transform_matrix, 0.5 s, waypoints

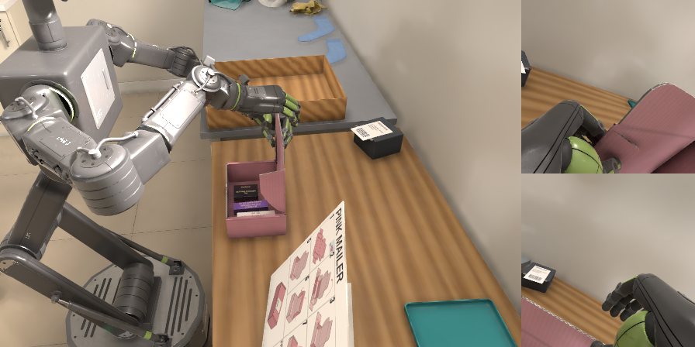R 540 -97 1107, 34 28 -90, 92 11 38, 40, tips 15 19 124, 21 74 126, 5 74 125, -12 75 122, -27 77 109. L 543 41 948, 4 -94 -33, -100 -4 -2, 3, tips 14 -32 123, 20 -50 125, 5 -50 124, -12 -51 120, -27 -56 109. Base. Camera 510 -961 1639, -2 78 -62, 100 0 -3
right matrix: -0.208 0.917 0.340 0.540 0.954 0.115 0.276 -0.097 0.214 0.382 -0.899 1.107; gripper: 0.040; thumb: 0.015 0.019 0.124; index: 0.021 0.074 0.126; middle: 0.005 0.074 0.125; ring: -0.012 0.075 0.122; little: -0.027 0.077 0.109
left matrix: -0.002 -0.999 0.044 0.543 -0.335 -0.041 -0.941 0.041 0.942 -0.016 -0.335 0.948; gripper: 0.003; thumb: 0.014 -0.032 0.123; index: 0.020 -0.050 0.125; middle: 0.005 -0.050 0.124; ring: -0.012 -0.051 0.120; little: -0.027 -0.056 0.109
base: 0.000 0.000 0.000

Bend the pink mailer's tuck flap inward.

right matrix: -0.168 0.878 0.447 0.540 0.986 0.152 0.073 -0.017 -0.004 0.453 -0.891 1.101; index: 0.021 0.074 0.125; ring: -0.012 0.074 0.121
left matrix: -0.002 -0.999 0.044 0.543 -0.337 -0.041 -0.941 0.042 0.942 -0.017 -0.336 0.947; gripper: 0.000; thumb: 0.013 -0.055 0.114; index: 0.019 -0.033 0.116; middle: 0.004 -0.044 0.120; ring: -0.012 -0.048 0.118; little: -0.027 -0.057 0.109
